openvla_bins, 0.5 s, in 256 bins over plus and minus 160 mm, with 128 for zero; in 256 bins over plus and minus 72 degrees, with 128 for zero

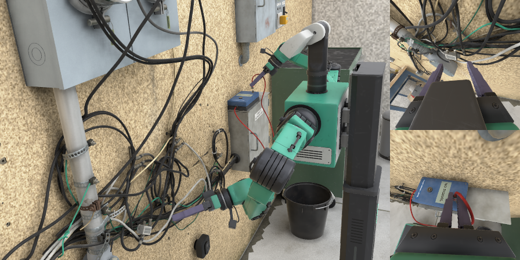R 288 -229 2024, -65 66 38, 34 -19 92, 9. L -55 269 1246, -93 35 -5, 4 23 97, 60. Camera 1550, -8 -93 -36

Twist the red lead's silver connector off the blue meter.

121 128 122 59 197 165 20 128 128 128 128 128 128 192
